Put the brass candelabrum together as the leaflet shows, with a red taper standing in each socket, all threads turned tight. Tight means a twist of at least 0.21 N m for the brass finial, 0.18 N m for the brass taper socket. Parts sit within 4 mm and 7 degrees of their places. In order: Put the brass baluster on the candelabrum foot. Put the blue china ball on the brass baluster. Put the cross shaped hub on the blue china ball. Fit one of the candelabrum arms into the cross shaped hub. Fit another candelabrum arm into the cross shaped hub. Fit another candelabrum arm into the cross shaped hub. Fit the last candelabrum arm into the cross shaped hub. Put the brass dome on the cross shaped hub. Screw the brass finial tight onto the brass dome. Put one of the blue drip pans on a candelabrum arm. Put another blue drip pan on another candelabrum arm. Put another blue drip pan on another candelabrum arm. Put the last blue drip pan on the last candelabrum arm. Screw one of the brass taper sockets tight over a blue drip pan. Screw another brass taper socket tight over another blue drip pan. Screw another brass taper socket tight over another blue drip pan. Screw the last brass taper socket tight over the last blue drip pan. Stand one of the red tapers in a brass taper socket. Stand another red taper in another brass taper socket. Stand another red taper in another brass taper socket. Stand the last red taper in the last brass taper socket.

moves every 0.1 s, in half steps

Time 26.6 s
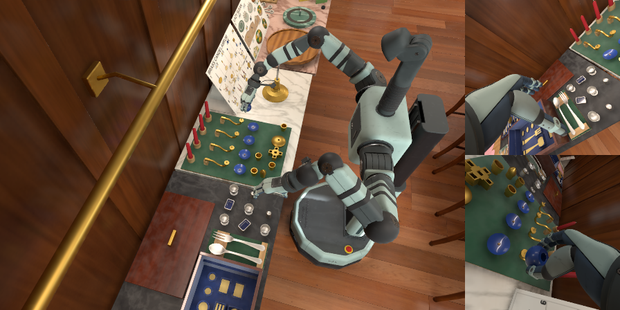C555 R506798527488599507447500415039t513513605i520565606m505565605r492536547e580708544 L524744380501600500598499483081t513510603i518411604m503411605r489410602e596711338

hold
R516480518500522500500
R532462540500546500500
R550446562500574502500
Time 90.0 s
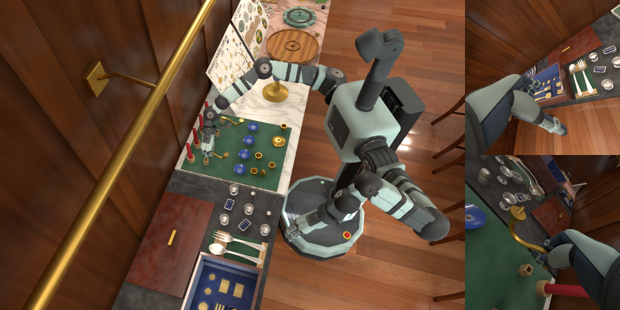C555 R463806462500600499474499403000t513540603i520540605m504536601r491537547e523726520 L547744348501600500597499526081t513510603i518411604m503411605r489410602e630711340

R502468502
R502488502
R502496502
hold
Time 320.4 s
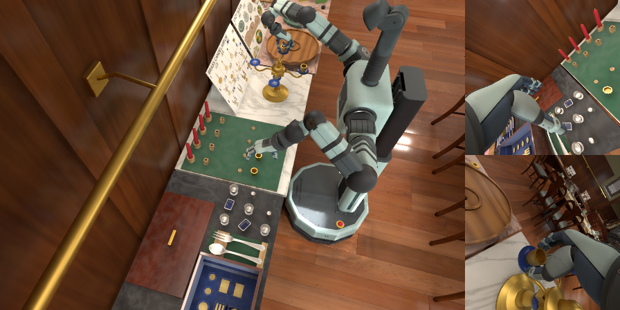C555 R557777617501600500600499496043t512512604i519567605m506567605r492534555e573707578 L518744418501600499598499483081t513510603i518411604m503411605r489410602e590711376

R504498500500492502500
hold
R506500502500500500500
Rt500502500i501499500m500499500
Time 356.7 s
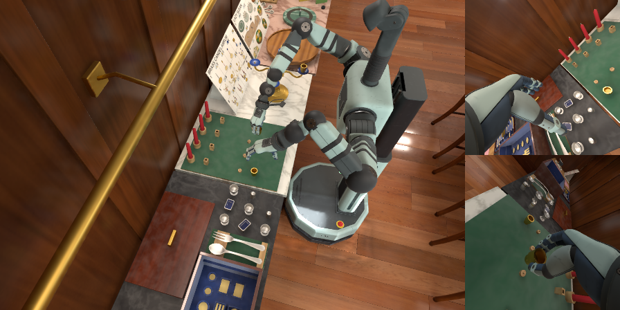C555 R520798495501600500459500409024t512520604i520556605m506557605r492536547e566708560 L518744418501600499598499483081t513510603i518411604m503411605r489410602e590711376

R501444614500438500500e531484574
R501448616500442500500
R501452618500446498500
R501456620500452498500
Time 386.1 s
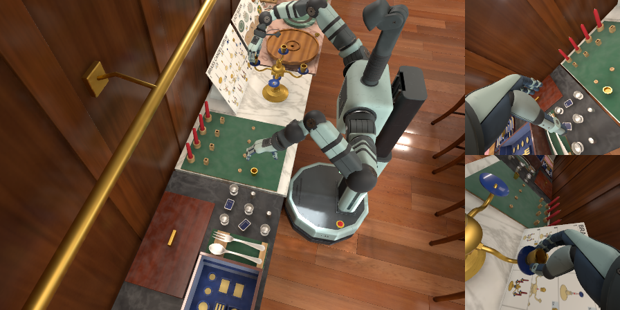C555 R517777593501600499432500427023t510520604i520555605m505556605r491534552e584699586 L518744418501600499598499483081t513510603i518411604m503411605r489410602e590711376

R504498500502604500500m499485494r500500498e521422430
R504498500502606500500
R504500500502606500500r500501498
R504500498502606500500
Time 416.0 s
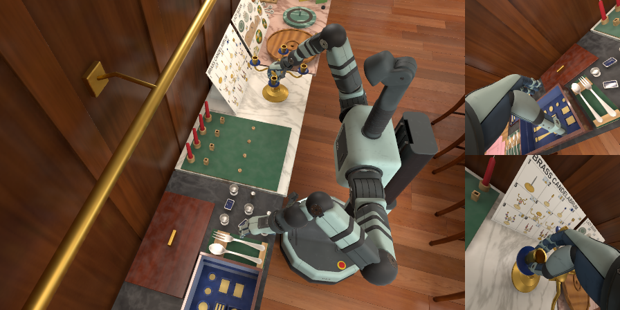C555 R539777555500600500435500576024t513520604i520555605m505556605r491537547e578676497 L512744346501600500600499491081t513510603i518411604m503411605r489410602e587711311

R502502500500604500500
R502500500500606500500
R502500502500610500500
R502500502502610500500
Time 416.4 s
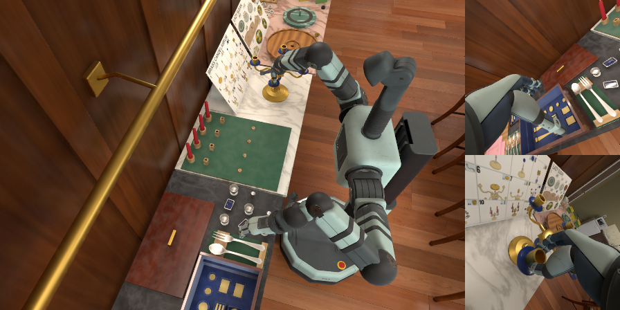C555 R540777556501600499509500600024t513520604i520555605m505556605r491537547e566683483 L512745346501600500600499491081t513510603i518411604m503411605r489410602e587711311

R502500500502610500500
R502502500500610502500
R502502500500610502500
R502500500500608500500
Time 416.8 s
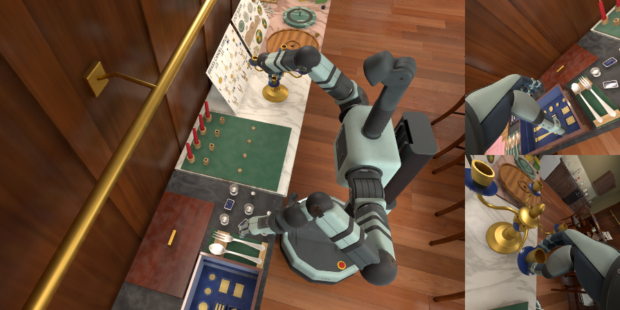C555 R540777555500600501580499560024t513520604i520555605m505556605r491537547e559691490 L512744346501600500600499491081t513510603i518411604m503411605r489410602e587712310

R502500500498608500500
R502502500498610502500
R502502500500610500500
R502500500500608500500
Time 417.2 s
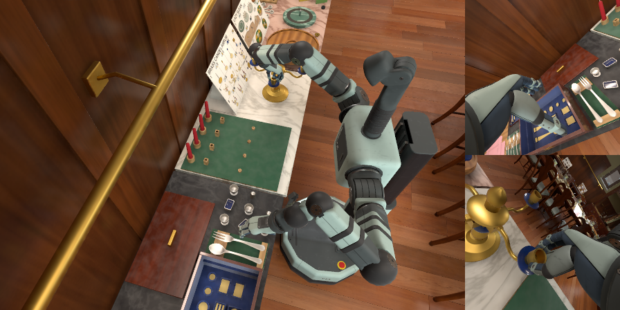C555 R540777555501600501598500482024t513520604i520555605m505556605r491537547e557699508 L512744346501600500600499491081t513510603i518411604m503411605r489410602e587712310

R502500500500608502500e531528588
R502500500498608502500
R502500500498606502500
R502500500500594500500
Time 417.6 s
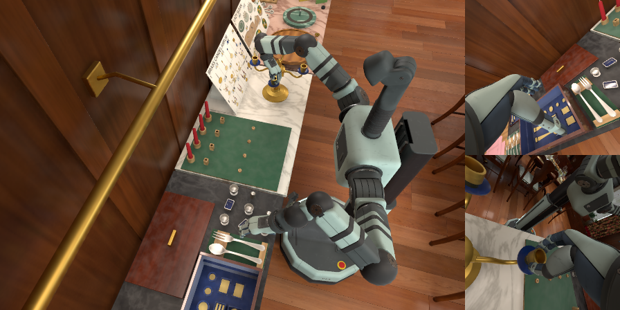C555 R540777555500600501554501416024t513520604i520555605m505556605r491537547e566704527 L512744346501600500600499491081t513510603i518411604m503411605r489410602e587712310

R502500500500574500500
R502500498500544500500
R502500498500516500500
hold
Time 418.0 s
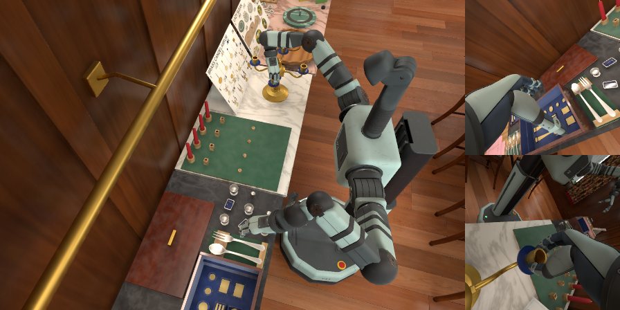C555 R540777555501600501520501402024t513520604i520555605m505556605r491537547e573707535 L512744347501600500600499491081t513510603i518411604m503411605r489410602e587711310

hold
Rt503520494i498490497m500491496
R504500500500498500500t501509498i499496499m500496499
Rt499500500i500501500m500501500
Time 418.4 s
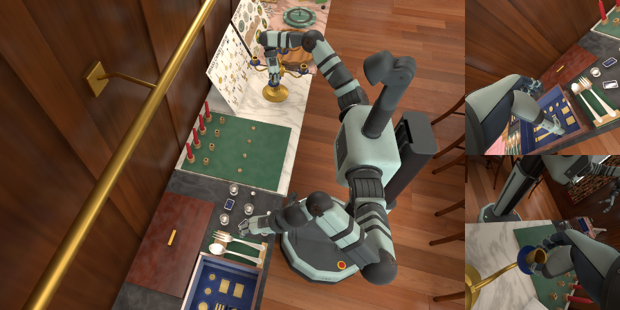C555 R540777555501600501520501402024t513519604i520556605m505556605r491537547e573706535 L512744346501600500600499491081t513510603i518411604m503411605r489410602e587711311

Rt500499500
Ri500501500m500501500
R502500500500498500500t501500500
R502500500500494500500t501498500i500502500m500502500
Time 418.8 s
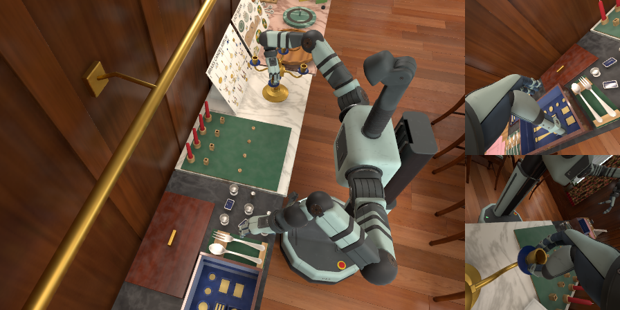C555 R540777555501600501522501402028t513517605i520558605m505558605r491537547e573706535 L512744346501600500600499491081t513510603i518411604m503411605r489410602e587711310

R502500500500484500500t500495500i500506500m500507500r500499502
R502500500500448500500t500493500i500509500m500509500r500498505
R502498498500410500500t500496500r500498505
R500498496500396500500m500503500r500499505
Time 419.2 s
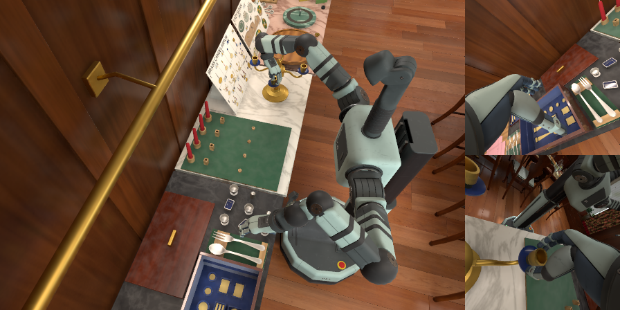C555 R540778555501600501565500424042t513512605i520566605m505567605r491534552e565705526 L512744347501600499600499491081t513510603i518411604m503411605r489410602e587711311

R502498498500394500500r500499504
R504498500500394500500
R504498500500394500500
R502498500500392500500
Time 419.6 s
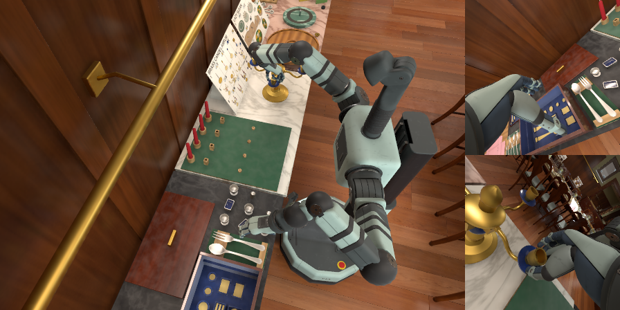C555 R540778555501600500600499494043t513512605i520567605m505567605r491534555e557699508 L512744346501600500600499491081t513510603i518411604m503411605r489410602e587711310

R502498500502392500500
R502498500502394500500e501468408
R502498502500394500500
R502498502500394500500
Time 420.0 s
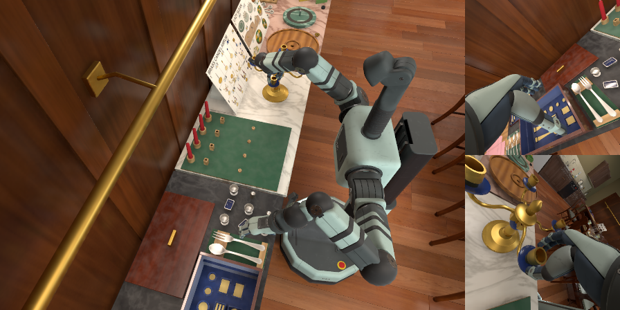C555 R540777555501600500573499569043t513512605i520567605m505567605r491534555e558692489 L512745346501600500600499491081t513510603i518411604m503411605r489410602e587712311

R502498502500394500500
R502500502500394500500
R502500502500392500500
R502500502500392500500
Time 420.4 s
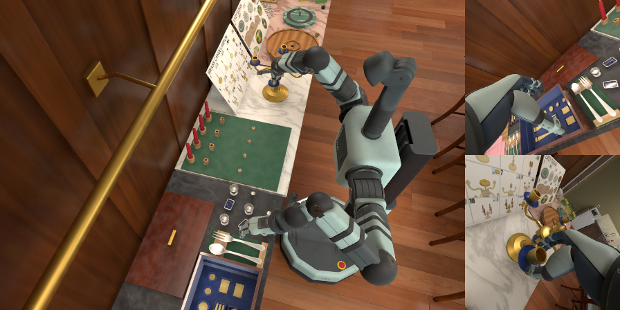C555 R540777555501600500500500600043t513512605i520567605m505567605r491534555e565685481 L512744346501600500600499491081t513510603i518411604m503411605r489410602e587711311

R502500504500394502500
R502500504500394502500e549468570
R502500504500392500500e533486574
R500500504500392500500e531498588
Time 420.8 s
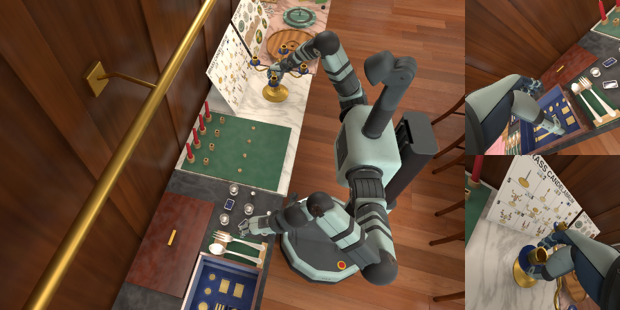C555 R540777555500600500428500569043t513512605i520567605m505567605r491534555e574678493 L512744346501600500600499491081t513510603i518411604m503411605r489410602e587711310

R500500502500392500500
R502500502498392500500
R502500504498390500500
R502500502500390500500
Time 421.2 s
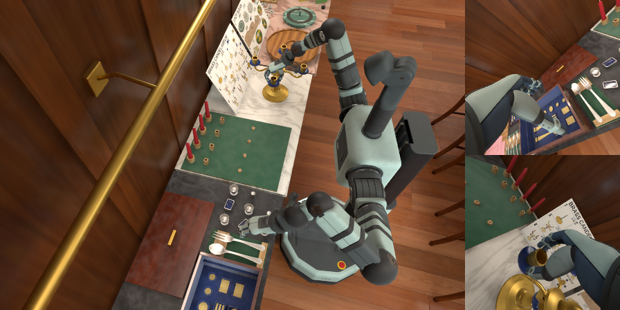C555 R539777555500600500400500495043t513512605i520567605m505567605r491534555e584681516 L512744346501600500600499491081t513510603i518411604m503411605r489410602e587711310

R502500502500392500500
R502500500498392500500
R502500500498392500500
R502500500500394500500
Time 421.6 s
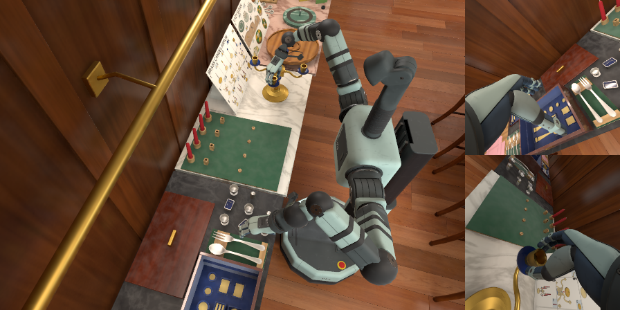C555 R539777555500600500436500423043t513512605i520567605m505567605r491534555e585693532 L512744346501600500600499491081t513510603i518411604m503411605r489410602e587711311

R504500498500394500500e504574562
R504500498500394500500
R504498500500394500500
R504498502502394498500e484568528
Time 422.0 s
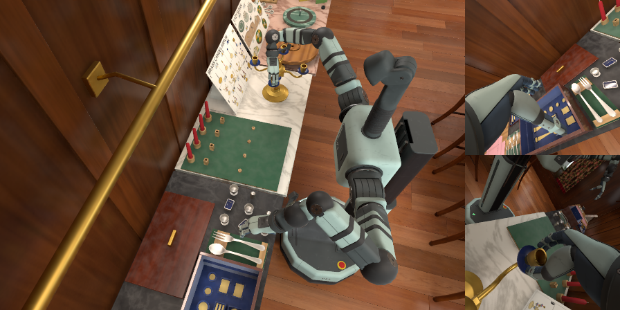C555 R539777555500600500513500401043t513512605i520567605m505567605r491534555e585710544 L512744347501600500600499491081t513510603i518411604m503411605r489410602e587711310

R504498502502394498500e464532496
R502496496500394498500e446498470
R502496494500394500500e432476449
R502498496500392500500e423468431
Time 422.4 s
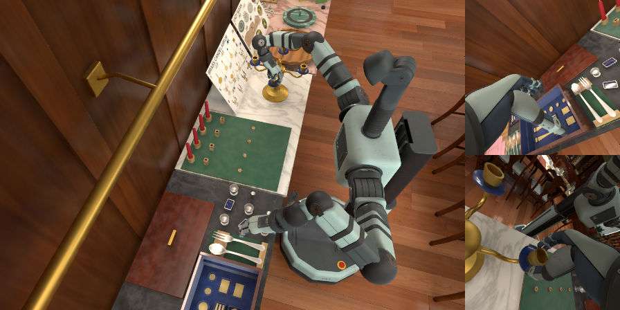C555 R539778555500600500580500441043t513512605i520567605m505567605r491534555e575711539 L512744347501600499600499491081t513510603i518411604m503411605r489410602e587711311

R502498498500398500500e419474417
R502498498500422498500e431488425
R504498498500448498500e441496428
R504500500500462500500e437500412
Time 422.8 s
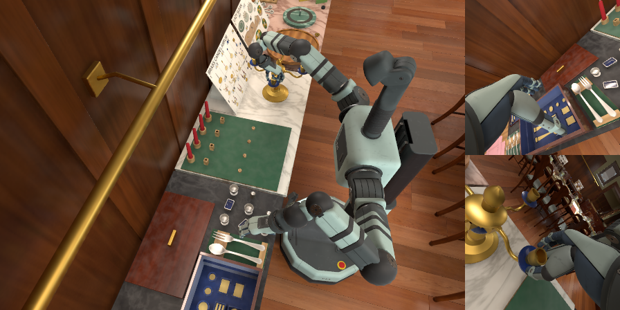C555 R540778555501600500599499490043t513512605i520567605m505567605r491534555e560708522 L512744346501600500600499491081t513510603i518411604m503411605r489410602e587711310

R502498500500474502500
R502496500500488500500
hold
hold
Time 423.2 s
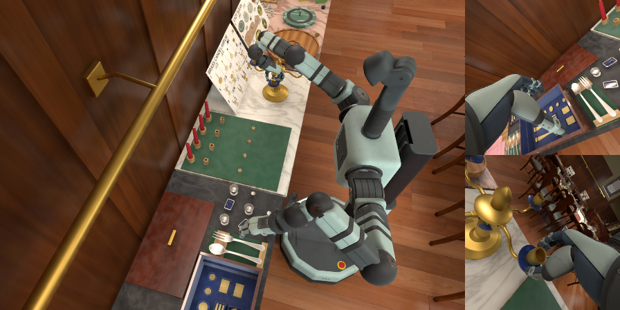C555 R539777555501600500600499499043t513512605i520567605m505567605r491534555e554708514 L512744346501600500600499491081t513510603i518411604m503411605r489410602e587711310

hold
Rt500501500i500499500m500499500
R504498498502500502500t500504500i500496500m500496500
R506498500502502502500t500505500i500495500m500495500e496494484
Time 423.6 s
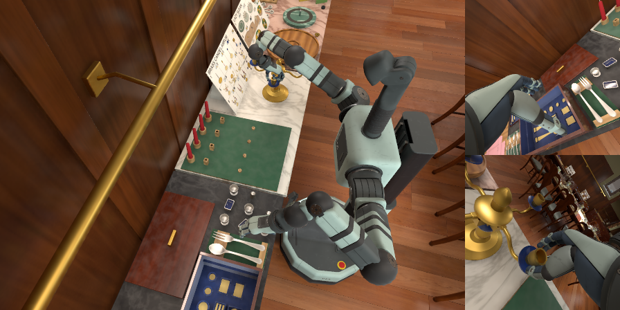C555 R540777555501600500600500498039t513514605i520565605m505565605r491534555e554708513 L512744346501600500600499491081t513510603i518411604m503411605r489410602e587711310

R506498500500502502500t500505500i500495500m500495500
Rt500504500i500495500m500495500
Rt499504500i500495500m500495500
Rt499504500i500495500m500495500
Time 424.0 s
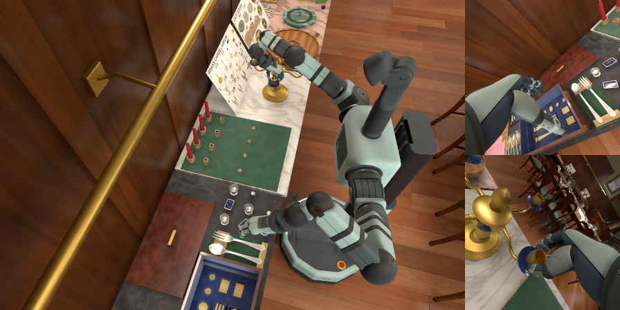C555 R540777555500600500600500498028t513518605i520558605m505558606r491534555e554707512 L512744346501600500600499491081t513510603i518411604m503411605r489410602e587712310

Rt500499500i500495500m500495500
R504500500500504500500i500494500m500499500
R504502500500526500500t501508498i499497499m500496498
R502502500500554500500t501521494i498493497m500492496r500501498
